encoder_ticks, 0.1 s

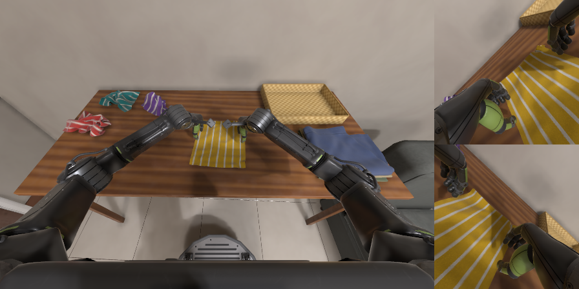R joints 48 27 -56 93 26 -75 47, 567 -111 814, 1 0 -100, 100 8 2, 38, tips 15 21 124, 21 73 125, 4 73 125, -13 74 122, -28 75 109. L joints 53 25 -60 88 31 -69 42, 583 86 816, 3 -1 -100, -98 20 -3, 37, tips 15 -21 124, 21 -73 125, 4 -73 125, -13 -74 122, -28 -75 109. Torso joints 390. Base. Head 0 52. Camera 99 0 1352, 61 0 -79, 0 -100 0
2596,2357,1413,3106,2344,1198,2587,38,15,21,124,21,73,125,4,73,125,-13,74,122,-28,75,109,2647,2338,1362,3049,2399,1267,2531,37,15,-21,124,21,-73,125,4,-73,125,-13,-74,122,-28,-75,109,390,0,0,2048,2048,2639

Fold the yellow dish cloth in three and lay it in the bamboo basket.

2563,2378,1396,3162,2321,1185,2628,38,15,20,124,21,73,125,4,73,125,-13,74,122,-28,75,109,2619,2366,1348,3103,2393,1261,2555,37,15,-20,124,21,-73,125,4,-73,125,-13,-74,122,-28,-76,109,391,0,0,2048,2049,2638
